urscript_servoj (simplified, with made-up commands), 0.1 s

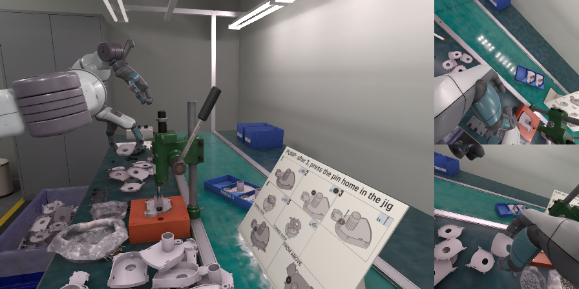R joints 137 12 -89 110 63 -92 116, 670 205 967, 5 23 -97, 97 -26 -2, 59, tips 22 18 153, 30 97 154, 6 97 154. L joints 120 65 -51 105 94 -89 111, 742 289 1146, 14 -81 -57, -57 -53 62, 24, tips 24 -28 133, 25 -89 135, 9 -54 93. Torso joints 284. Base. Camera 724 -904 1231, 26 94 -23, 96 -27 1
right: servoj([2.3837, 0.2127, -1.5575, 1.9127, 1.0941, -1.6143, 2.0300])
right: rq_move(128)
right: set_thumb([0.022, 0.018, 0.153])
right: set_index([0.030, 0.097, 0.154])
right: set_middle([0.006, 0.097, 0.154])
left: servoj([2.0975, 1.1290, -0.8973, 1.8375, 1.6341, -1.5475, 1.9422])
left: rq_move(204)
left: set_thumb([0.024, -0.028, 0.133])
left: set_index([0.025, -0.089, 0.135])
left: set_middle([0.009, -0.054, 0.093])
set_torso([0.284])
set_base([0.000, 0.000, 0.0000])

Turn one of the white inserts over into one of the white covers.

right: servoj([2.3815, 0.0863, -1.6320, 1.7961, 1.1210, -1.6826, 1.9993])
right: rq_move(160)
right: set_thumb([0.022, 0.029, 0.152])
right: set_index([0.030, 0.089, 0.153])
right: set_middle([0.006, 0.093, 0.153])
left: servoj([2.1235, 1.1329, -0.9200, 1.8838, 1.4867, -1.5534, 1.9300])
left: set_thumb([0.025, -0.027, 0.133])
left: set_middle([0.009, -0.054, 0.092])
